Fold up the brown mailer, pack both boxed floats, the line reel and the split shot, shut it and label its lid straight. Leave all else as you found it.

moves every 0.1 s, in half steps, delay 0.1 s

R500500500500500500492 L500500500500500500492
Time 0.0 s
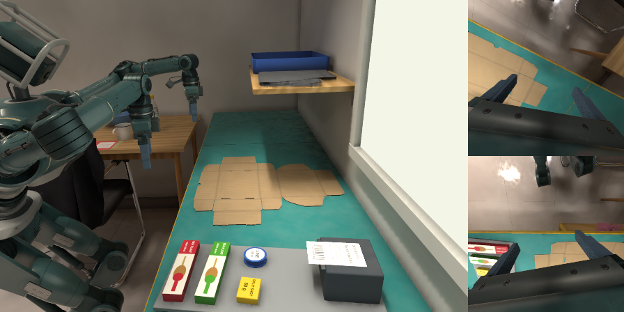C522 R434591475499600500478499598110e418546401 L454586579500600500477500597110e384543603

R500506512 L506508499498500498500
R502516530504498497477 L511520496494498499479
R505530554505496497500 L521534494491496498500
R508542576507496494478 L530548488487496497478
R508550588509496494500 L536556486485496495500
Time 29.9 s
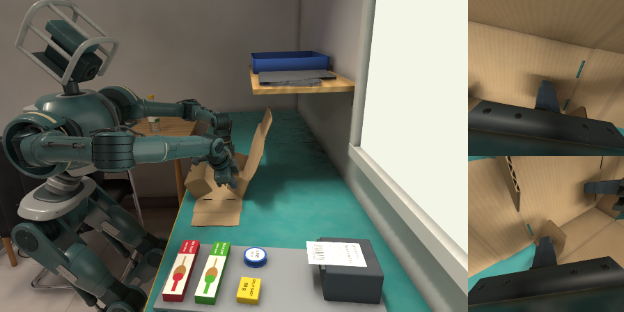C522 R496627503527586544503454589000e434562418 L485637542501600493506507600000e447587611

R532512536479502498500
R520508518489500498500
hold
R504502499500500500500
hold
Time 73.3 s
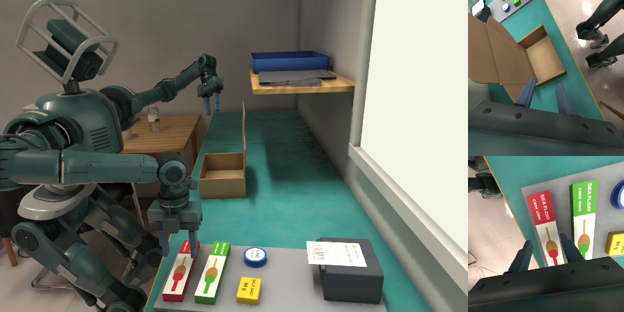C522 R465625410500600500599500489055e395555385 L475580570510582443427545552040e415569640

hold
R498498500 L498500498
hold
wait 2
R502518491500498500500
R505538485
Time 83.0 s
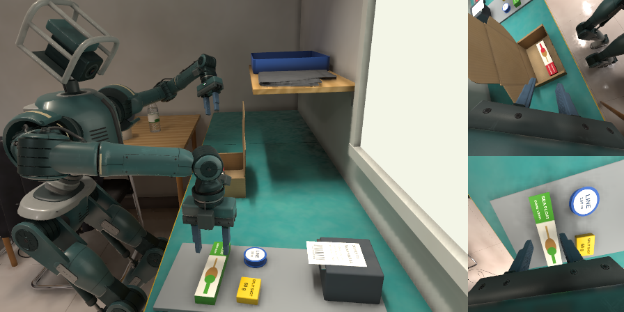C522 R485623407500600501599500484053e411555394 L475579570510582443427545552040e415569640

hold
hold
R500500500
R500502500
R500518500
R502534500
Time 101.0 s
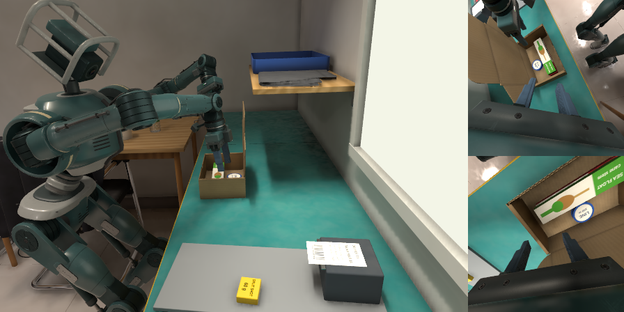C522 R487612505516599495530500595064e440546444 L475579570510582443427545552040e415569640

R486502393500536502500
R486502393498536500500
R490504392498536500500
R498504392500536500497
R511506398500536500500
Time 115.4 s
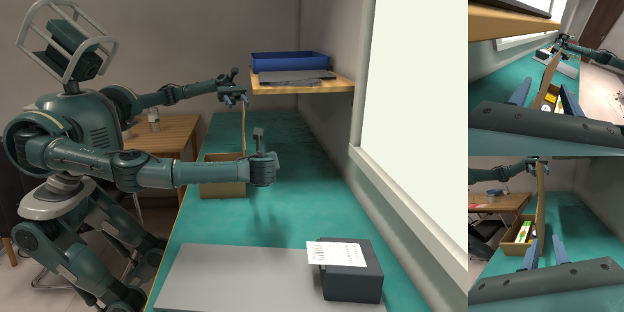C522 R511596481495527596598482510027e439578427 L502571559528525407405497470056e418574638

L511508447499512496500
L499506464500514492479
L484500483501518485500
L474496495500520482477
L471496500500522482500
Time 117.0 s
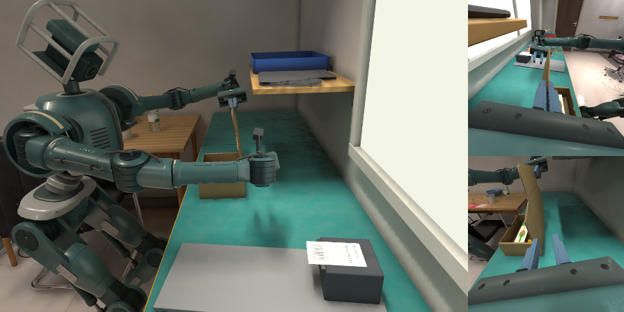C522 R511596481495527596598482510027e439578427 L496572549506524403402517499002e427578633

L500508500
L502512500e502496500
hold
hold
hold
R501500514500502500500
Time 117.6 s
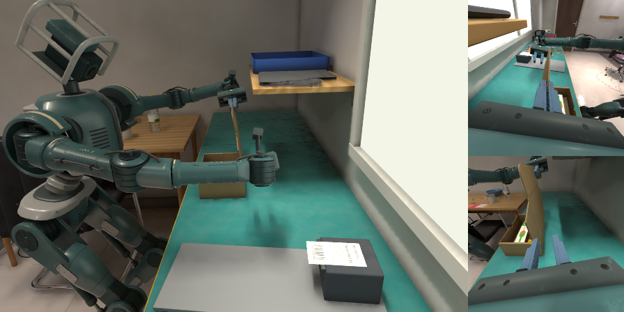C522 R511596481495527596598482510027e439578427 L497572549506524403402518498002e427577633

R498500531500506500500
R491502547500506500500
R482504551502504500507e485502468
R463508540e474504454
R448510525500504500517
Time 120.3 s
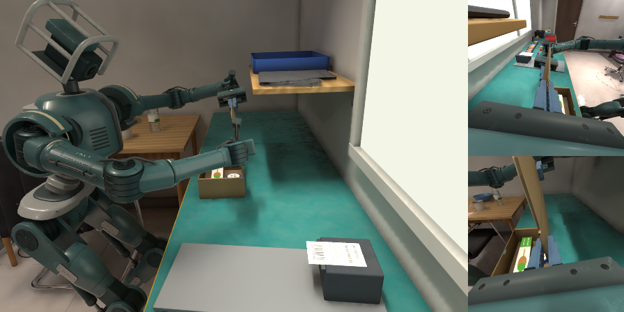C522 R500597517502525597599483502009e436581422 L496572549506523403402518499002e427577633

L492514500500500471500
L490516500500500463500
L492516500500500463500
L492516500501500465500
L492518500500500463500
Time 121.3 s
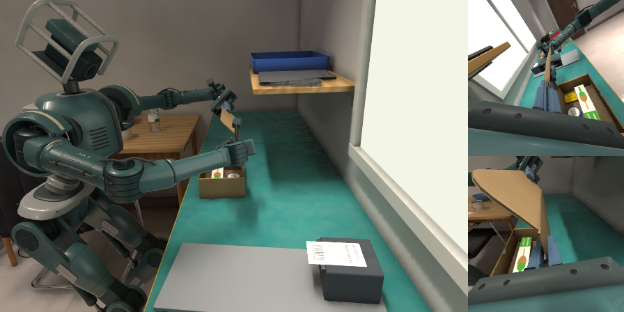C522 R500598517502525597598483502009e436582422 L491575549519516403432573499002e417579638

L496520501501500465500
L496522501500500463500
L496522501501500465514
L496518499500500480500
L496516499501500496526e494510501
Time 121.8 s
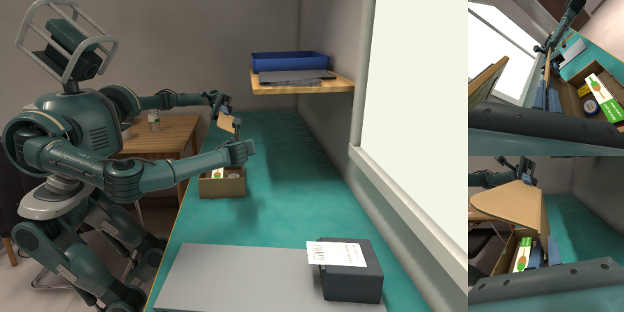C522 R500598517503525597598483502009e436582422 L489578549523510403459591499009e412580640

Re499494496 L491512498502500508500
L487512499499500516509
L477520499499500527500
L471532500501502535500
L477542499501502536500
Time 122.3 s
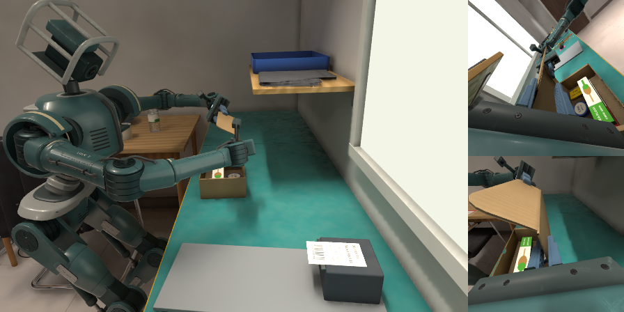C522 R499598517502525597598481503009e436581421 L485582549522512403447585499035e410580641

L486550501500502539500
L498552500500502541500
L510550500502502540500
L518540500503500534500
L523528501502500528500
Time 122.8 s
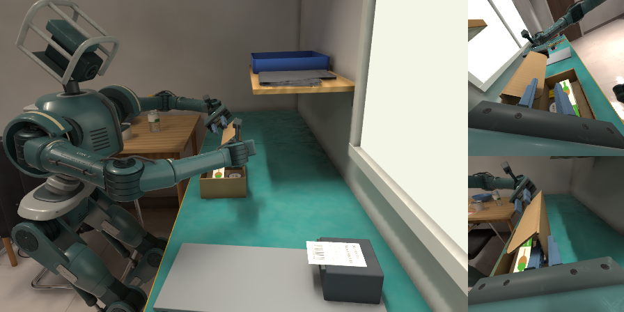C522 R500598517503525597599483501009e436581421 L484593549515518403421562499033e411581641

L516516501502500518500
L505508505502498510500
L489492527501498516500
L479478555499498527497
L482472579500498529500
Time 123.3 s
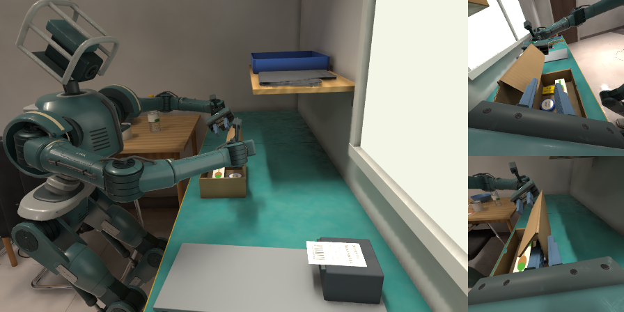C522 R500598517504525597599483500009e436581421 L485593552512521403412547499033e412582640

L493478593501498526496
L515496589501498522500
L537514578500496520500
R500504500 L556528570500494520500
L568534561500492518497
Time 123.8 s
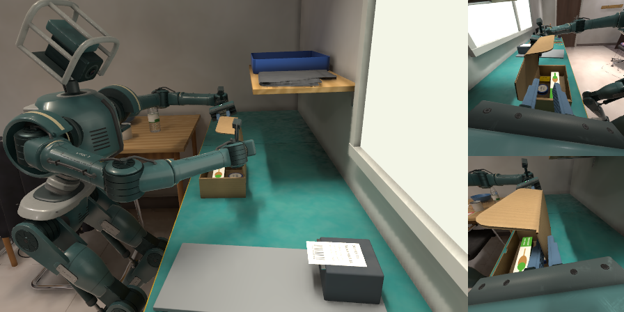C522 R500598517504525597599483500009e436581421 L488592575510523403404526496028e408578642

L580524540500494512500e566534466
L589508516502498508500e586526451
L578496484503506504500
L558492457502512502500
L524496440502512500500
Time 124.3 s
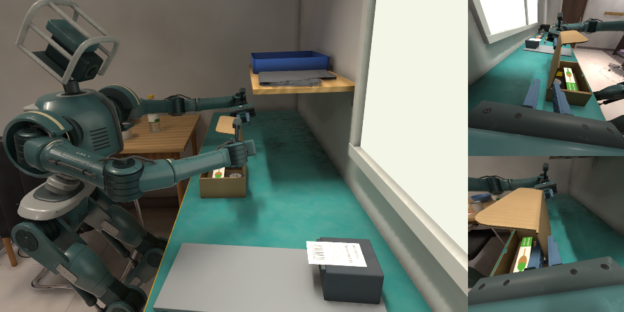C522 R500598517504525597599483500009e436581421 L508595580507525403402517497025e427585631

L491502438504510499509
L460508453502506500500
L442510469500502500520
L445510462500496500500
L462508447498492498510
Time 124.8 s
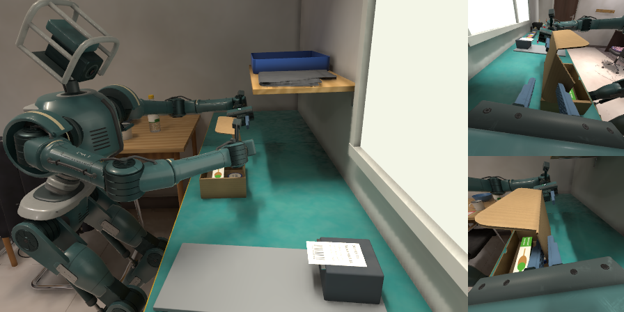C522 R500598517503525597598482502009e436581421 L503596568501526403402517503042e428587630

L478504435
L493502428500498500492
L502500424e521504485
L507498427500500500480
L508498449
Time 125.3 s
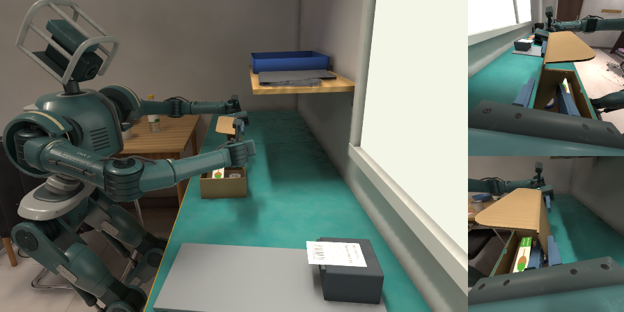C522 R500598517503525597598483501009e436581421 L498597549505526404402518499040e425588632

L505500476500498500477
L507500492
L507500496
L504500499500502500497
L502500500
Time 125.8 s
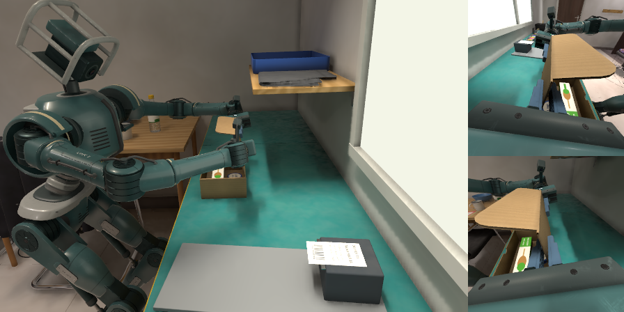C522 R500598517503525597598483502009e436581421 L500597544506526404402518499011e429589629

hold
hold
R498502500500502500510 L498502502498498500515
R496502499500502500523 L495502505498498500529
R493500495 L493502516500500500500
R491498488500500498528 L491500526500500500527
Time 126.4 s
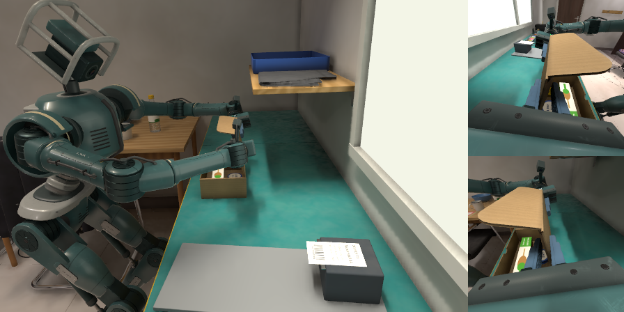C522 R500598517503525597598483501021e435581421 L499597544506525403402518499025e428589629

R490498469 L490502541
R488500451500500500517 L489502553500500500513
R489502437 L490502561
R492502430 L495502562
R495502427 L497500562
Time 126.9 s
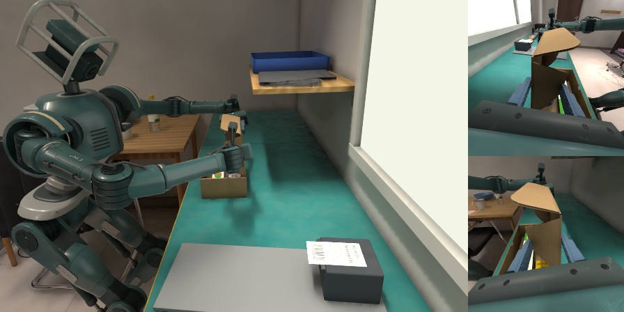C522 R497598507504525597598482501056e431581413 L497597556506525403402518499056e423587634

R499500427500500500492 L500500557500500502500
R496500433 L501496535500500508500
R492502442500500500490 L500492508499500515508
R492502444 L499486496499500523500
R493502446 L501482494498500531508
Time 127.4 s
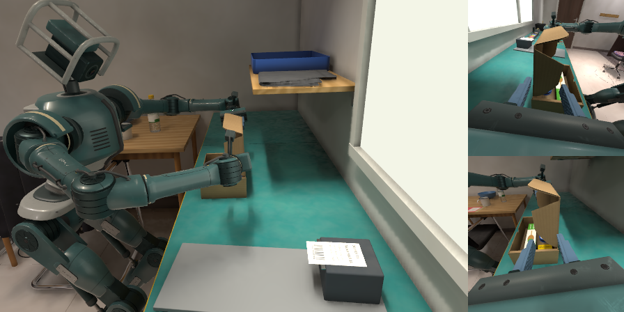C522 R496598488504525597598482501041e424582404 L496596568505525403401512498060e420586635

R495502466 L503480493499500533500e517488492
L503482493499500533505e515488493
L501480494499500535500e516496490
L501480494497500535505
L501478494497500533500
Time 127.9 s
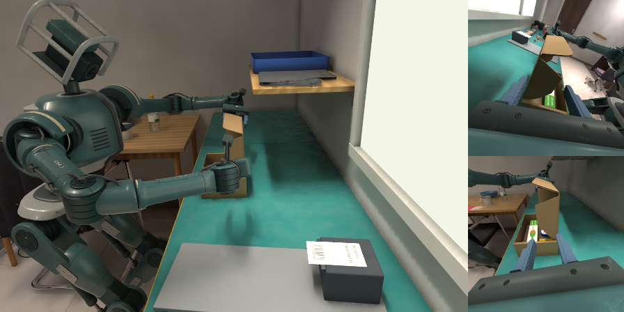C522 R495598481504525597598482501041e422582402 L497591566497524403402481498073e425584633

L501478494499500533505e512506489
L503480493499498533500e516514487
L503480493499498533505e514512487
L501480494497500533500
L501480494497500533503
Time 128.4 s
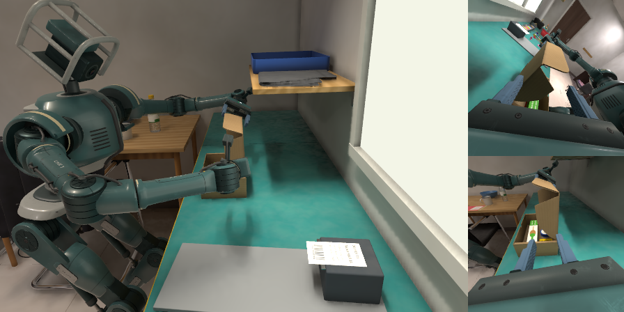C522 R495598481504525597598482501041e422582402 L497585564491520402413451498088e429586630

R500500500 L501484496499500527500
L502486498500500518500
hold
hold
hold
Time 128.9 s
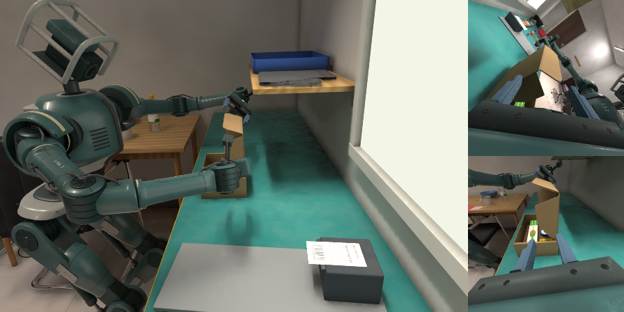C522 R495598481504525597598482501041e422582402 L497581563487516402425434499091e431585628

L509500494500500508500
L520500490500500518500
L533500481499500527500
L537500472500502531500
L518502451500502520500
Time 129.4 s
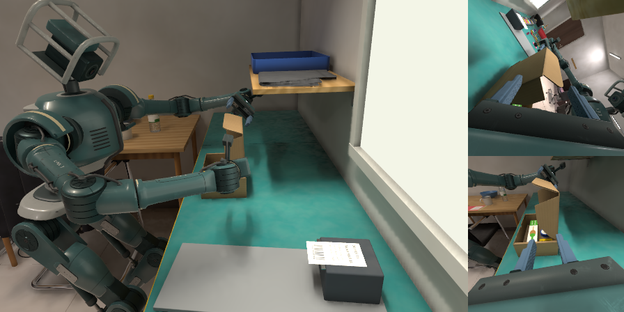C522 R495598481504525597598482501041e422582402 L500581562486514402431427499091e436586624

L499508435499500506497
L488510431500498498497
L485510436500498490488
L483512459499500478500
L485512485499500467484
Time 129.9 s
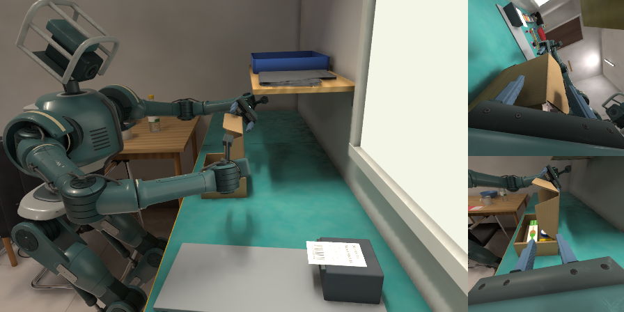C522 R495598481504525597598482501041e422582402 L502583545484513402438422500079e439588620

L487512499500500463500
L486512501500500463487
L484514501500500463500e478500521
L480514500500500463495
L476516501500500463500
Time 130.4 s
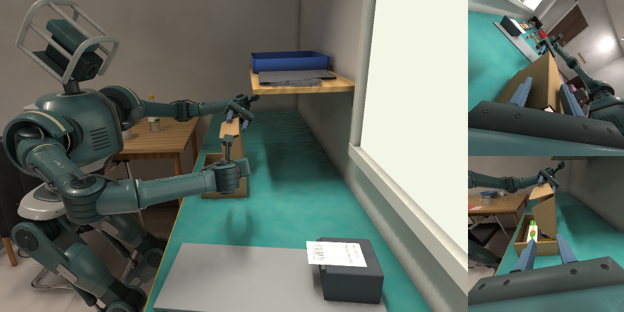C522 R495598481504525597598482501041e422582402 L498586543489517402418443500055e435590624

L471516500500500463497
L469518500500500463500
L469518500500500463500
L469520500500500463500
L469524500500502463500
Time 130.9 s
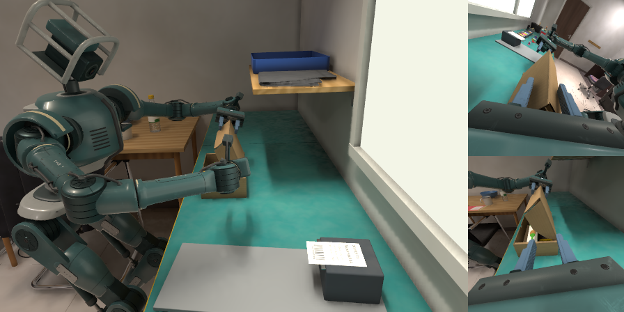C522 R495598481504525597598482501041e422582402 L490590543497520402402479499048e426591630

L469526500500502463500
L470530502500500463500
L470532502502500463500
L472534502502500463500
L474536501500500463500
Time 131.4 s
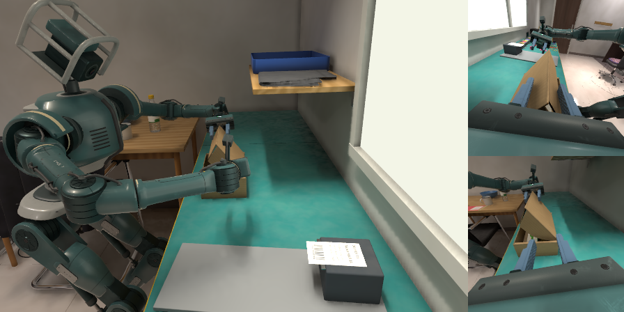C522 R495598481504525597598482501041e422582402 L482597543503520402401515499048e416591636

L476538501500500463500
L478540501501500465500
L480538502501500467496
L476536501501500477500e473512506
L470532502500500490504e474514503
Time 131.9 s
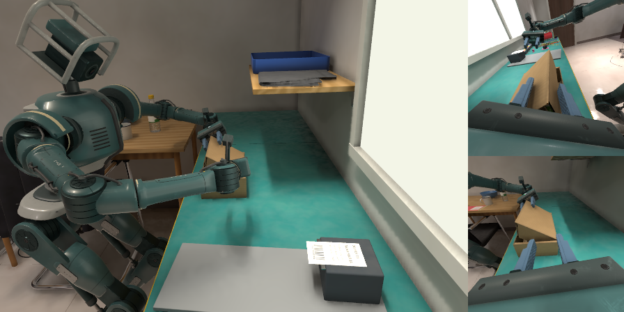C522 R495598481504525597598482501041e422582402 L475606543510518402412548499047e408592639

L469528500500500510500e476514503
L474520501500500529500e486508501
L482514500500500539500e496502501
L490512500500502539500
L494510501502502538500
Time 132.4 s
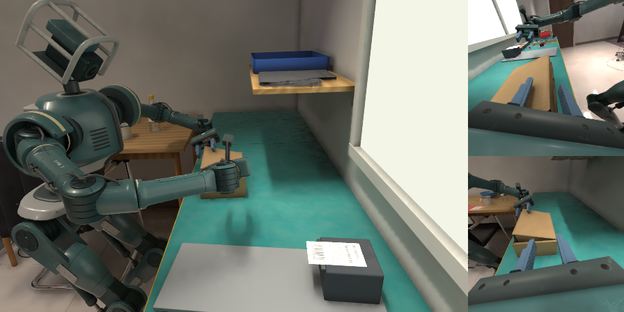C522 R495598481504525597598482501041e422582402 L468613543508519402407536499051e403594640

L498510500502500538500
L498516500501500536500
L500520500500500531500
L500516500500500518500
L500510500
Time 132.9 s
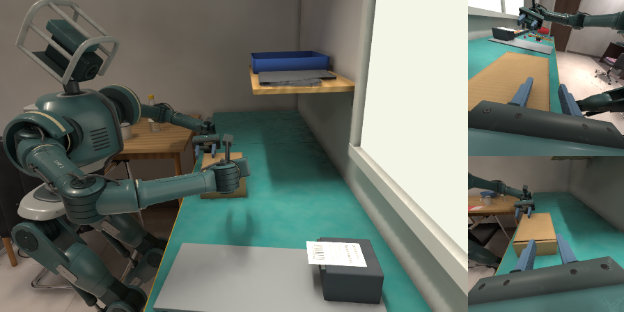C522 R495598481504525597598482501041e422582402 L468616543501521402400503500051e406595639

hold
hold
R505498493505504503500 L500480500
R509496484510510508500 L502456502502500500500
R513494473517516513500e485508487 L511440506512500500500
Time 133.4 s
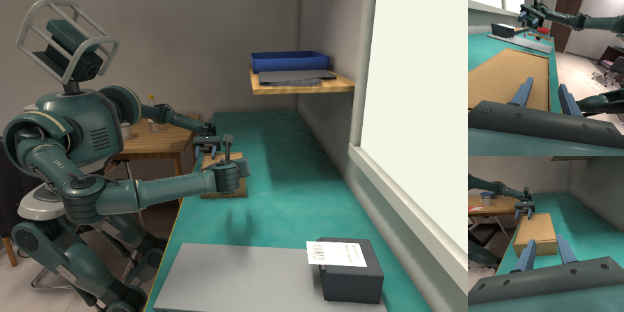C522 R495598480505524597599483500041e421582401 L467616543500521402400500500051e406595639

R516492468522518516497 L519440512525500501496
R519492463522522518500 L524456517533498501500
R519492463524522517500 L526476519537498500493
R519492463524522517500 L529486522539498500500
R519492463524522515500 L529488522537498500497
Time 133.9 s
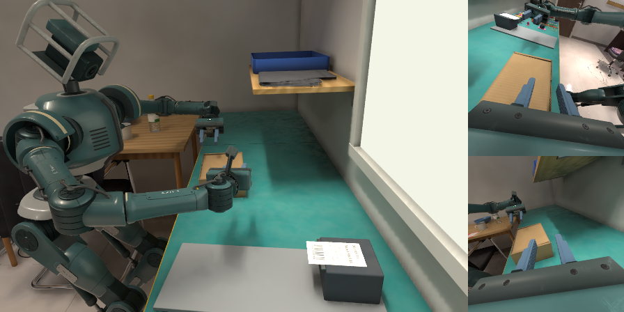C522 R500596472520507598598500480038e416586397 L473603546501543410400500499043e411587639

R517492464522522516500 L527490521537498500500
R517492464522520518500 L527490521537498500497
R520492461524520517500 L529488522537500500500
R518492461524522515497 L527488523535500501500
R518494461524522517500 L523490520531498500500
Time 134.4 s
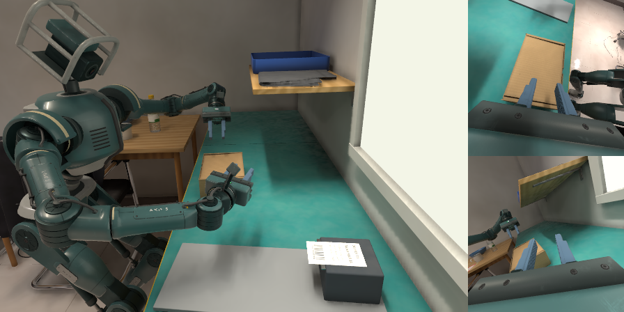C522 R505594461539491592591522463038e410591394 L480600553502571430400500497037e423586634

R518494461524520517500 L515492513522498499500
R518494461522520516500 L508496507
R518494461522522516500
R518494461522522516500 L500500500500500500500
R520496459524522517497
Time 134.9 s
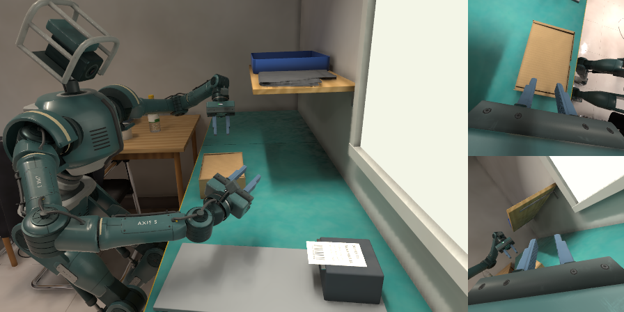C522 R510593450559480578576544453035e404595392 L484598556502582442400500496037e429585630

R520496457524522517497
R518496459524522517500
R518496459522522516500e487506495
R518498459522522516500
R518500457524522517500
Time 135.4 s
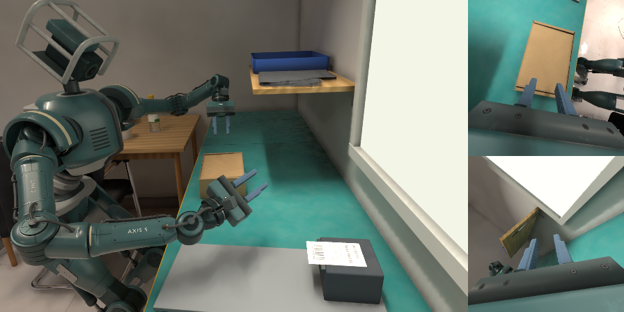C522 R515592439577476559557566452032e399597390 L484598556502582442400500496037e429585630

R518500459524520517500
R518502459522520516500
R518502459522522516497
R518502457524522515497
R517502456524522517500
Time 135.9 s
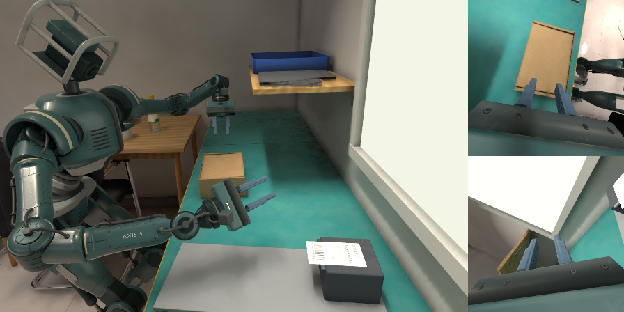C522 R520592428591480537536584459029e396603391 L484598556502582442400500496037e429585630

R516504458522522518500
R516506458522522516500
R516508458522522516500
R515508456524522517500
R515506456524522517500
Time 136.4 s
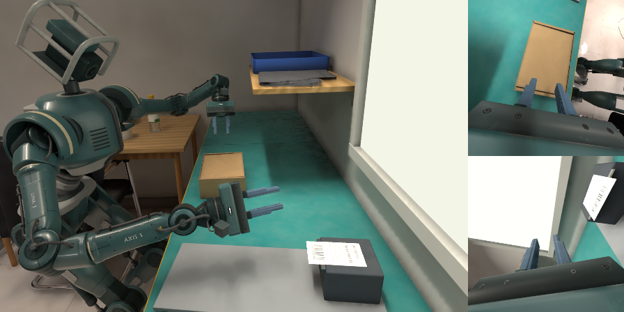C522 R524594416598490514514595473029e397613398 L484598556502582442400500496037e429585630

R515506456522522516497
R513508456524522515500
R512508459524522515500e529520541
R509506465517518515500e527512533
R507504476512514510500e521504522
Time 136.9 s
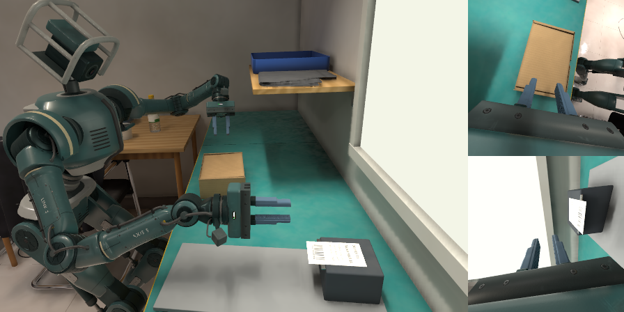C522 R528596404600505494495600495026e403620408 L484598556502582442400500496037e429585630

R504502489507508505500e512502510
R501500496e505500503
Re500500502
hold
R500504502
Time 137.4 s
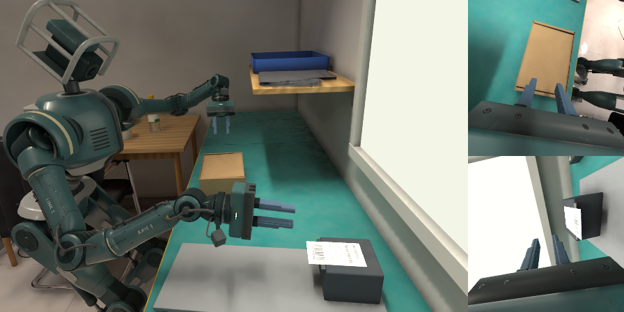C522 R529597401599511488489599501026e406621411 L484598556502582442400500496037e429585630

R500512502
R500526500
R500542500
R500552500500502500500
R498560498
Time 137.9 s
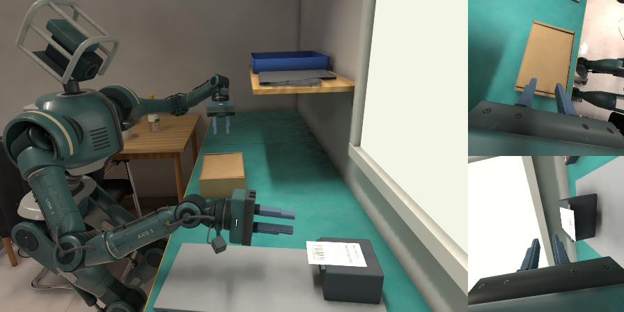C522 R529602401599510488490599501026e404622411 L484598556502582442400500496037e429585630

R500558498
R504554499500502500500
R510544500
R520526496
R529506494
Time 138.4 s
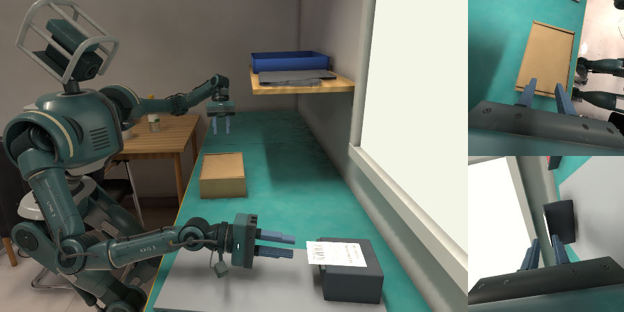C522 R530617401598511486489599501026e402627415 L484598556502582442400500496037e429585630

R534500495
R534500495
R527500494
R520498496
R510498498
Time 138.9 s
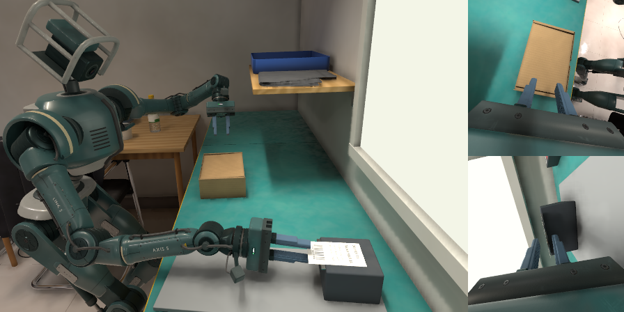C522 R538618400598511486490599501026e410622416 L484598556502582442400500496037e429585630

hold
hold
R500500500500500500474
hold
hold
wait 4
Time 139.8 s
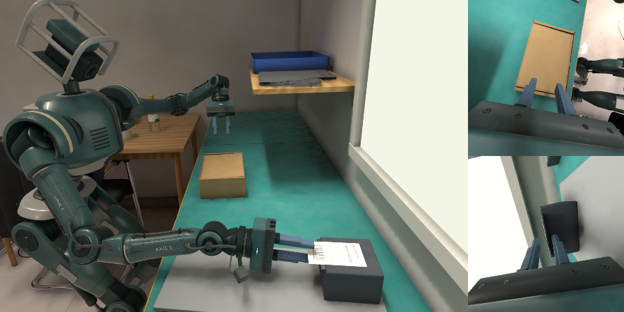C522 R539618400598510486490599501021e411621416 L484598556502582442400500496037e429585630

hold
hold
hold
hold
hold
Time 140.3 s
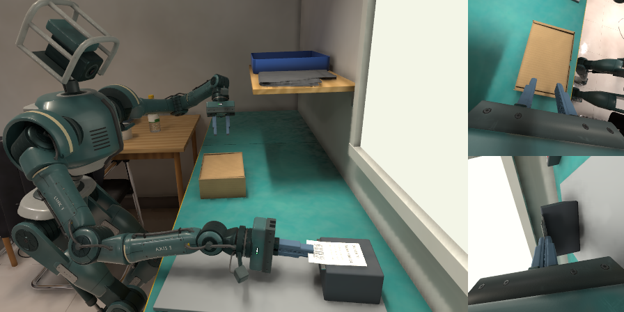C522 R539618400598510486490599501000e411621416 L484598556502582442400500496037e429585630

hold
hold
R500504500
hold
hold
R500492500
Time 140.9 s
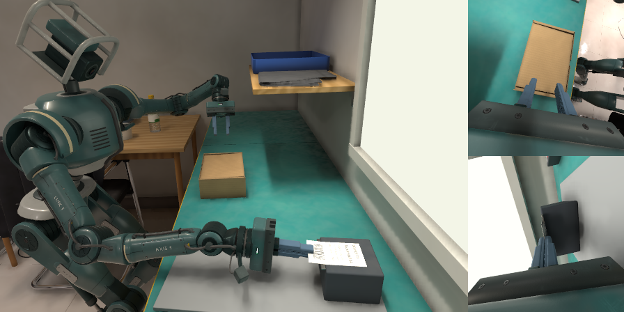C522 R539618400599510486490600501000e411621416 L484598556502582442400500496037e429585630

R498476500
R498446502e506494499
R497428505
R490430529498490500500
R481446555498478502500
